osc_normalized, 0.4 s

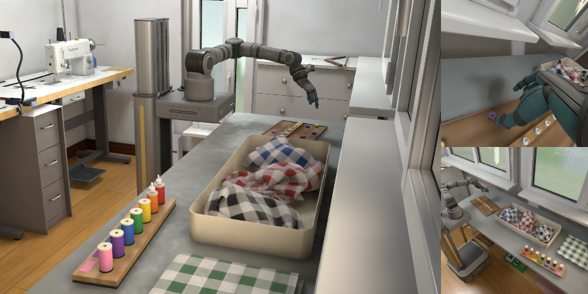R 549 73 140, 26 14 -96, 48 -88 1, 39, tips 13 5 105, 13 75 106, 5 36 62. Base. Camera 721 -1848 580, -27 91 -32, 96 30 2

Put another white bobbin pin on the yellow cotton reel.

[0.339, 0.377, -0.330, 0.160, -0.336, -0.082, 0.52, 0.000, 0.058, 0.003, 0.000, -0.060, 0.002, 0.000, 0.000, 0.000, 0.000, 0.000, 0.000]
